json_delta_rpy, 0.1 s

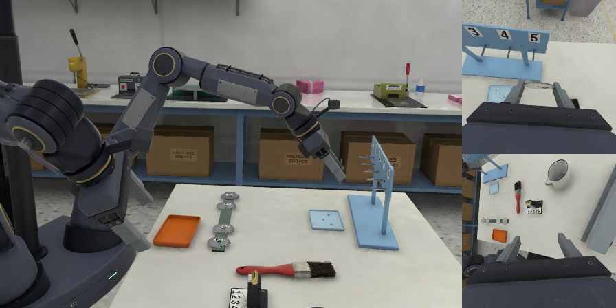R 477 -238 267, 19 57 -80, 44 -78 -45, 78. L 660 351 197, 61 17 -77, 26 -96 0, 59. Base. Camera 864 -800 566, -38 88 -28, 92 40 2

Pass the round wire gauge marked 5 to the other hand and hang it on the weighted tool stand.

{"left": {"position": {"x": 11.1, "y": 7.1, "z": -8.3}, "rotation": {"roll": -0.1, "pitch": -0.4, "yaw": 0.0}, "grip": 0.42}}
